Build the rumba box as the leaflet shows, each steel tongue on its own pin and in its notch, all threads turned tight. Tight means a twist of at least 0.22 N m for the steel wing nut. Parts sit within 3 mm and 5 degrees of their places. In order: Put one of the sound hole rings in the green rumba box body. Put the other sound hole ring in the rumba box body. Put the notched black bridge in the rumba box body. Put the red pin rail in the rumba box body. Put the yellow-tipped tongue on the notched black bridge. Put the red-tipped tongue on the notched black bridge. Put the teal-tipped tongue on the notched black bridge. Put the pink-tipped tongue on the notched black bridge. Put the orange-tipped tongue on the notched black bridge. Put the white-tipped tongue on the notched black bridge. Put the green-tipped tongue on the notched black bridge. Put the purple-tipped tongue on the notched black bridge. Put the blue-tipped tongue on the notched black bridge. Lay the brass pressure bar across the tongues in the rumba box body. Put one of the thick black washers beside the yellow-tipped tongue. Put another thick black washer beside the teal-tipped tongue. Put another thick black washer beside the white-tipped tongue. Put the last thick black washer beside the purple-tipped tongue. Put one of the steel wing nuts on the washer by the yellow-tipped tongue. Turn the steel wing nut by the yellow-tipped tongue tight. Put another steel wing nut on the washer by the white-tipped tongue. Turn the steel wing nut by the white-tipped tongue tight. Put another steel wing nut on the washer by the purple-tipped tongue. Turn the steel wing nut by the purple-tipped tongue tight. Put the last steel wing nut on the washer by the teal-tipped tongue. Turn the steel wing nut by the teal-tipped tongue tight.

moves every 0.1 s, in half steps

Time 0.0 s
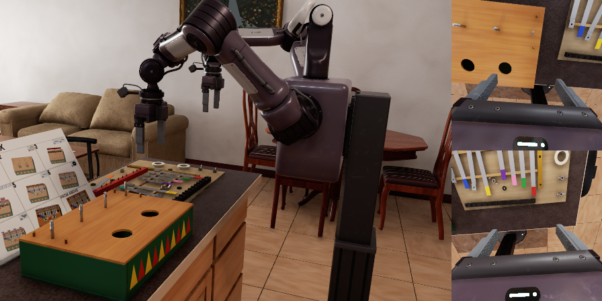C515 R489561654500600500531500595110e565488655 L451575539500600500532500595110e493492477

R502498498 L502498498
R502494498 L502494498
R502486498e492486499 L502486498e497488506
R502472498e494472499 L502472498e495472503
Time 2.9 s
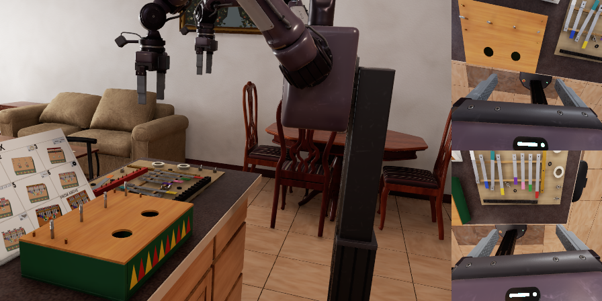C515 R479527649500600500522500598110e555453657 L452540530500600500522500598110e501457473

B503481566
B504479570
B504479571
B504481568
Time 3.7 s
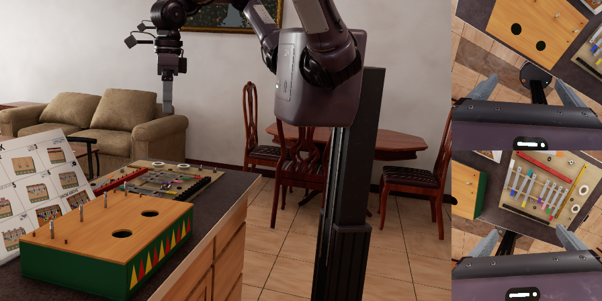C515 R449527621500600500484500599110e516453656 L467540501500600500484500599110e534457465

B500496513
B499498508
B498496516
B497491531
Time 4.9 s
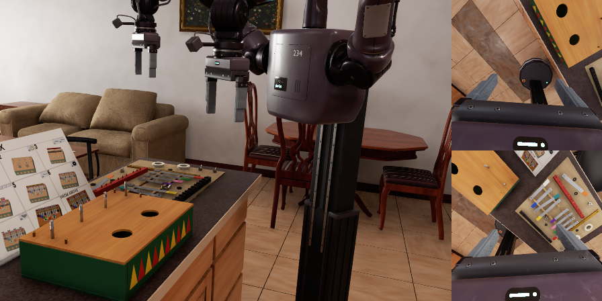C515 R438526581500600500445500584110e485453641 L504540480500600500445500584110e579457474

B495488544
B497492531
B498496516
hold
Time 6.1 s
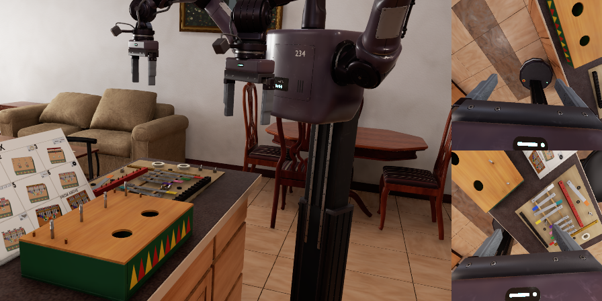C515 R437534583500600500437500578089e480455645 L514540476500600500437500578110e589457478

R496556594e514518557
R496558592e518516553
R497556590
R499556591e517524549
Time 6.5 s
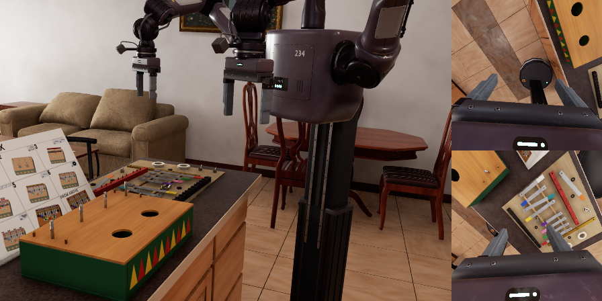C515 R435547603500600500437501578074e484461659 L513540477500600500437500578110e589457478

R501556591e522516540
R498554593e521516537
R498556593e517522537
R498558593e516520531
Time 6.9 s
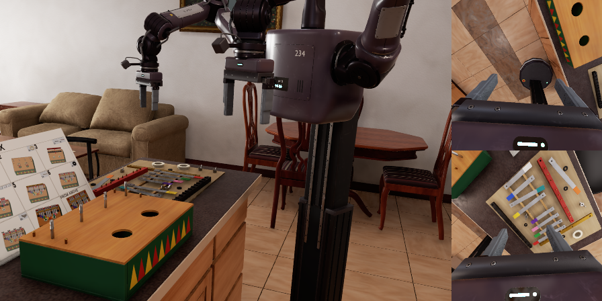C515 R434558621500600500437501578074e490465669 L513540477500600500437500578110e589457478

R498558593e515516524
R499558591e511512520
R501558589
R499558589
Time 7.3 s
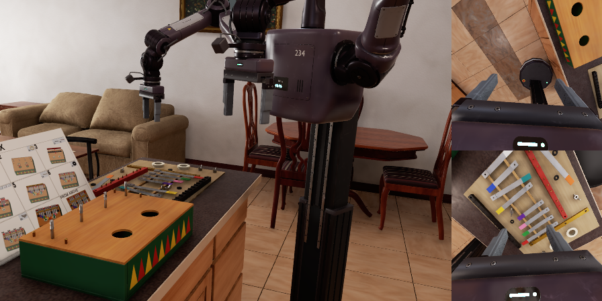C515 R433573643501600500437501578074e493468674 L513540477500600500437500578110e588457478

R499560589
R499560589
R497560589
R497560589
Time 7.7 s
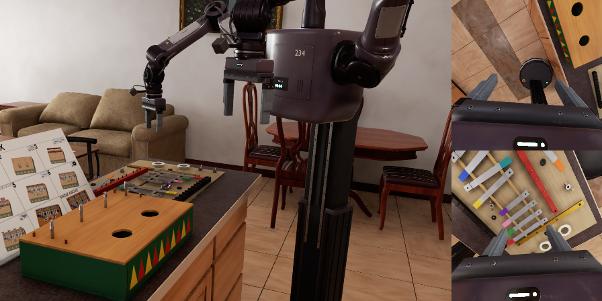C515 R432585661501600500437500578074e492472676 L513540477500600500437500578110e588457478

R499562587
R499562587
R499560587
R499560587
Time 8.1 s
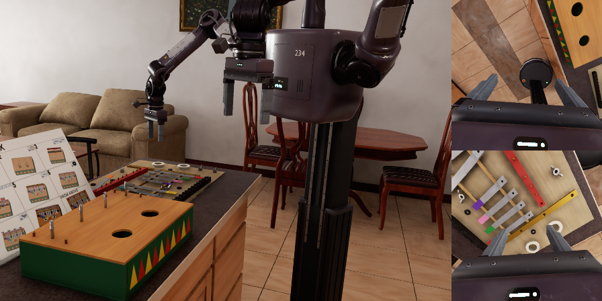C515 R431601683501600500437501578074e488480678 L513540477500600500437500578110e588457478

R497560587
R497560587
R499562587
R498560581
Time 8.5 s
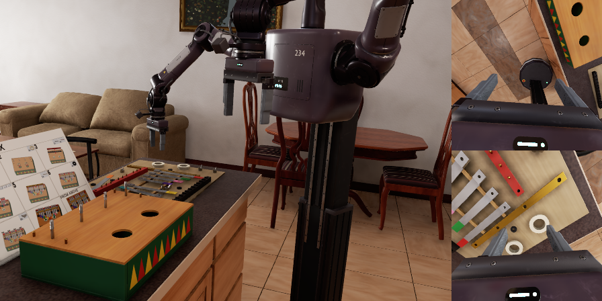C515 R430614700501600500437501578074e483493679 L513540477500600500437500578110e589457478

R500552557
R501544531
R504524513
hold
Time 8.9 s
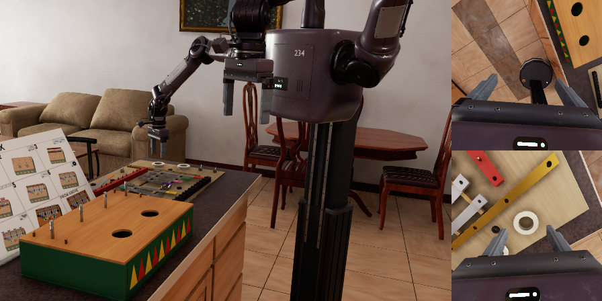C515 R430625711501600500437501578074e481504679 L513540477500600500437500578110e589457478

hold
hold
hold
hold
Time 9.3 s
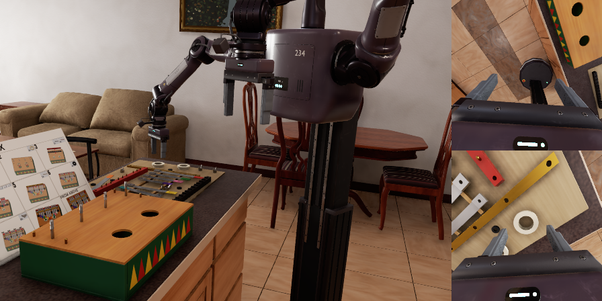C515 R430625711500600500437500578074e481504679 L513540477500600500437500578110e589457478

hold
R504496499
hold
hold
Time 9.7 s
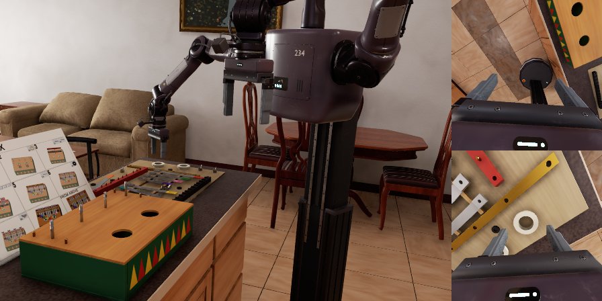C515 R430625711500600500437500578074e481504679 L513540477500600500437500578110e589457478

hold
hold
R502518498
R503538496500500502500
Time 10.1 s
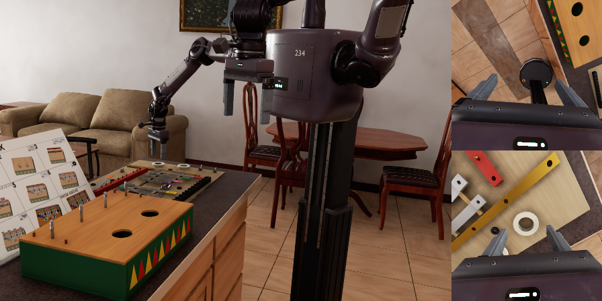C515 R429626711500600500437500578074e480506679 L513540477500600500437500578110e589457478

R505544497
R504538499
R504526499
R504510501
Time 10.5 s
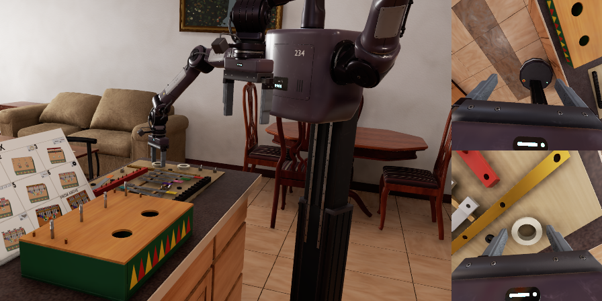C515 R430636710500600500437500578074e480513678 L513540477500600500437500578110e589457478

R502500500
hold
R504498499
R504498501500500500476
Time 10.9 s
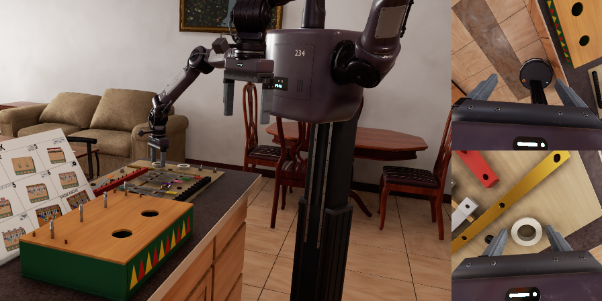C515 R430636710500600500437500578074e480514678 L513540477500600500437500578110e589457478

R504498501
hold
hold
hold
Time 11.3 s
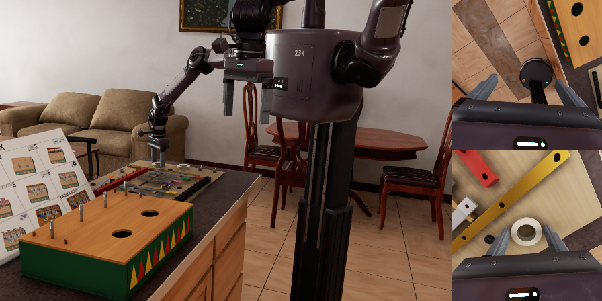C515 R429636710500600500437500578059e480514678 L513540477500600500437500578110e589457478

hold
hold
hold
hold
R504498499500500500490
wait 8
R506496501
hold
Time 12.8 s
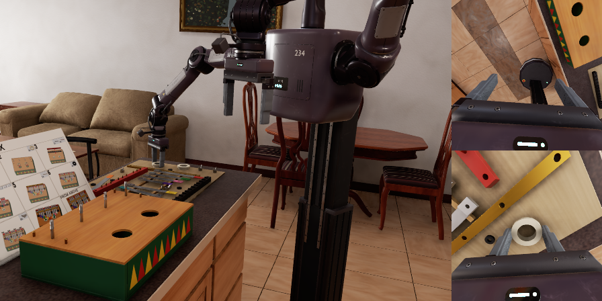C515 R430636710500600500437500578057e480514678 L513540477500600500437500578110e589457478

hold
R504498499
hold
R504494499
R505482493
R507468483500498502500
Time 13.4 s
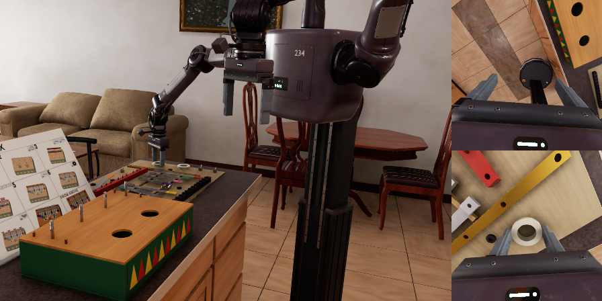C515 R430635710500600500437500578057e480512678 L513540477500600500437500578110e589457478

R508460463500496500500
R511458441500494500500
R514460419500494500500
R516464405498492500500
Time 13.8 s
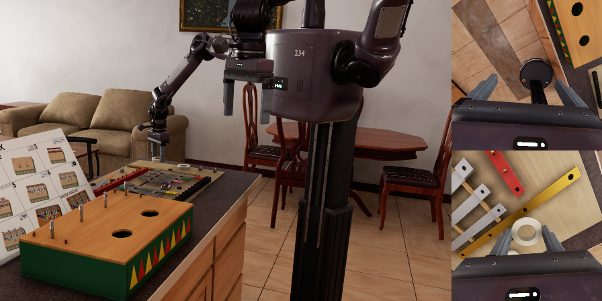C515 R431626698499600500434499576057e482499679 L513540477500600500437500578110e589457478

R515470399498492500500
R516476395500492500500
R518480393500490500500
R516482391498490500500
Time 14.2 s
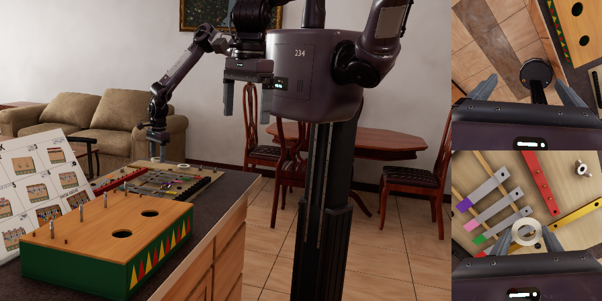C515 R434621674499600500429499571057e483492679 L513540477500600500437500578110e588457478

R516482391500492500500
R518482392500492500500
R516482391500490500500
R516482391500490498500
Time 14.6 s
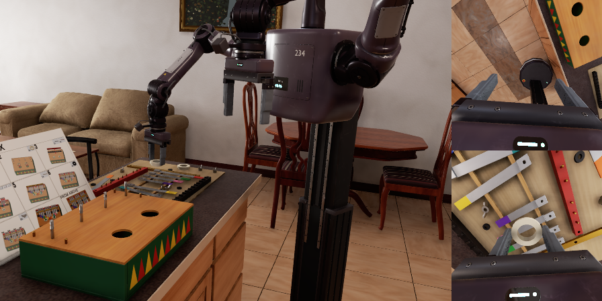C515 R437617650499600500425499566057e483494679 L513540477500600500437500578110e588457478

R516482391500490498500
R516482393498492500500
R518484393498492500500
R518482392500490500500
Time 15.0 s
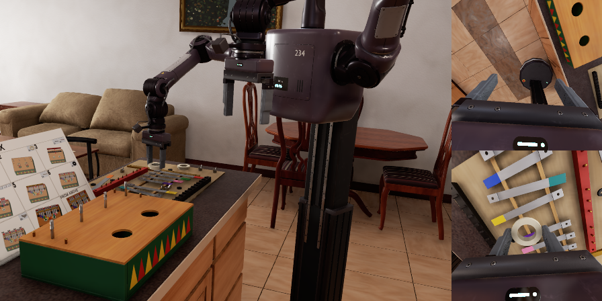C515 R440613626500600499420500560057e479505677 L513540477500600500437500578110e588457478

R516482391500490500500
R516482393500492500500
R516484405500492500500e468580445
R514486417500492500500e464546442
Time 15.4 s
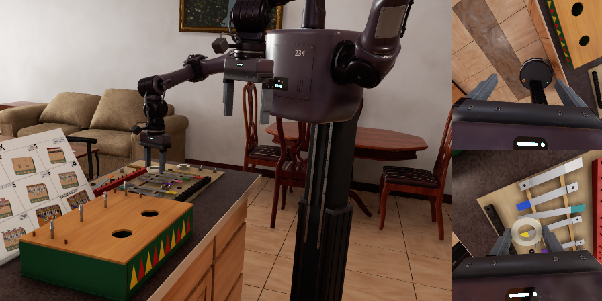C515 R443610604500600500416500555057e473524669 L513540477500600500437500578110e588457478

R514488421500494500500e459518439
R514486419500494500500e455502433
R515484415500492500500e453488424
R514482407500492500500e454484416
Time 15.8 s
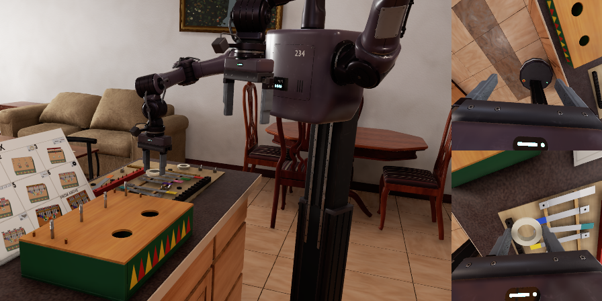C515 R445608588500600500414500551057e463525655 L513540477500600500437500578110e589457478

R513482397500492502500e458488405
R516482393500492502500e463486395
R518482392500490500500e470480390
R518486392500490500500e478474390
